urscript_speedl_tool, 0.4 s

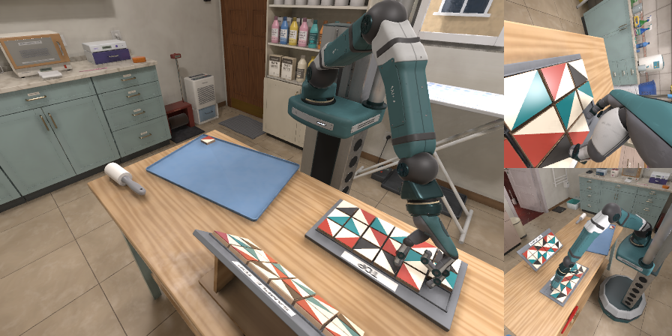R 369 515 315, -43 85 -31, 76 16 -63, 37, tips 15 11 124, 15 82 126, 6 44 65. Base. Camera 554, 0 58 82, 100 1 0

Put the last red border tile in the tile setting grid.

speedl(in_tool([-0.013, -0.006, -0.021, 0.00, 0.02, 0.01]), a=5)
rq_move(150)
set_thumb([0.000, 0.000, 0.000])
set_index([0.000, 0.001, 0.000])
set_middle([0.000, 0.000, 0.010])
set_base([0.000, 0.000, 0.000])
